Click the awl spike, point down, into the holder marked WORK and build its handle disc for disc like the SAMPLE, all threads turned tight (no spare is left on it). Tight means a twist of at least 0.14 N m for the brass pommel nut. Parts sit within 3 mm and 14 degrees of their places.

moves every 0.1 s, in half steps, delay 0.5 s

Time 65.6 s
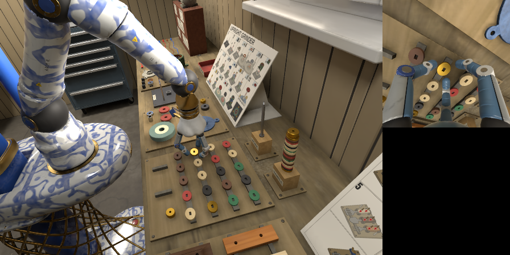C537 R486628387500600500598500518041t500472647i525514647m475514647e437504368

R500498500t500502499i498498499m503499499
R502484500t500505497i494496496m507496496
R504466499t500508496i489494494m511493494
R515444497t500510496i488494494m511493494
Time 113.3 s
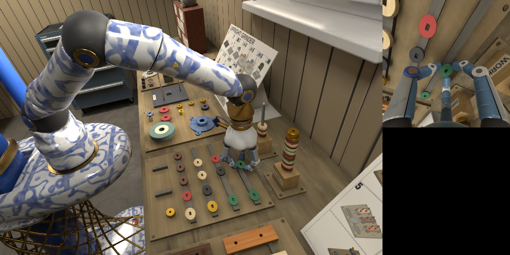C537 R520626366500600500598500518027t500480647i519511647m480512647e451522355

R519408541
R523414540
R534424539
R552450533m508493496
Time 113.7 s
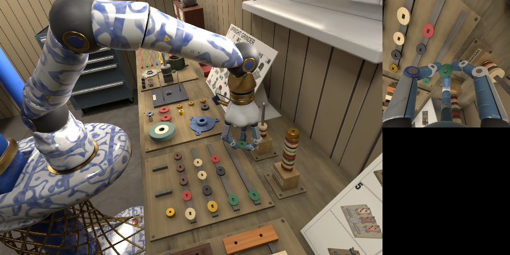C537 R522608371501600500598499518025t500481646i518510646m481511646e447516359

R564478523
R558498514
R543504508
R522504503
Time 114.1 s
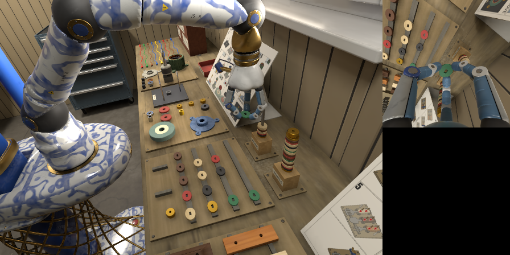C537 R527588380501600500598500518025t500481646i518510646m482511646e447513365

hold
hold
R500500500
hold
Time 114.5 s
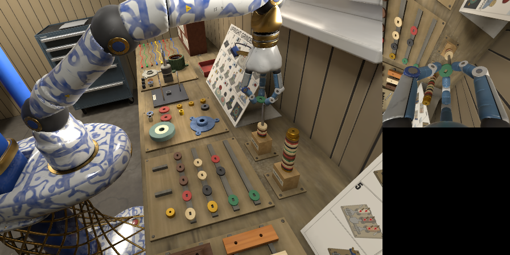C537 R539583385500600500598500518025t500480647i518510646m481511646e457524372

R500504500500500502500
R500508500499500504500t500509496i492493496
R500510500
R500510500
R500508500
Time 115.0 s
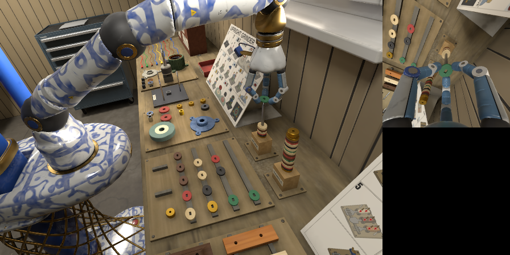C537 R540583385500600500598500518025t500480647i518510646m481511646e460528375

R500506500
hold
hold
R500510500
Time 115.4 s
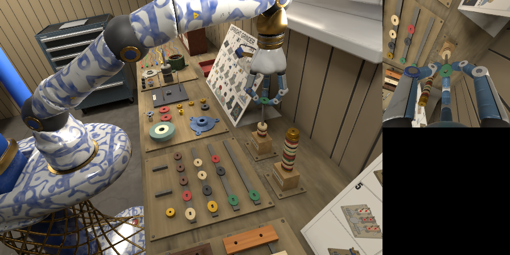C537 R540585385498600499598502518025t500480647i518510646m481511646e461530375

R500522502
R500536500
R498548500e504508484
R500560500e506512485
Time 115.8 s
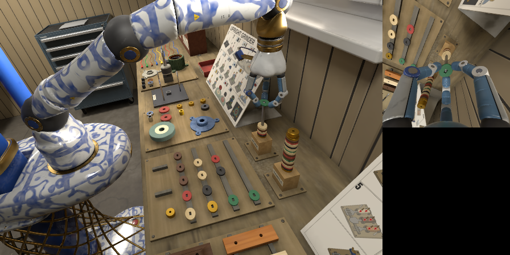C537 R540586385498600499598502518025t500480647i518510646m481511646e461530375

R500564500500500500500e507512489
R500552500
R500534500
R500518500i491494496m507492496
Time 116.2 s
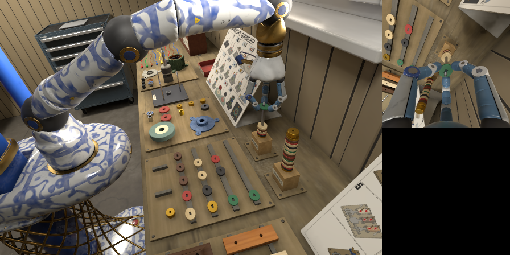C537 R540591386498600499598502518025t500480647i518510646m481511646e461530374

hold
hold
hold
Rt500507497i494496497m506495497
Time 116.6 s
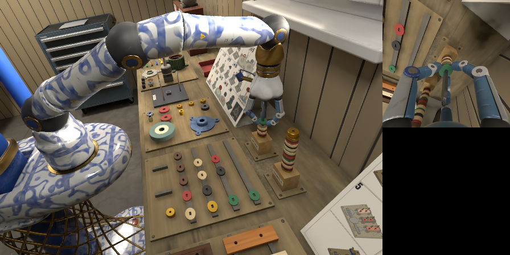C537 R541604386498600499598502518025t500480646i518510646m481511646e462533372

Rt500502499i498499499m502498499
R496488499t500499500i501500500m499500500
R488476497t500499500i501501500m499501500
R466478494t500498500i502501500m499501500
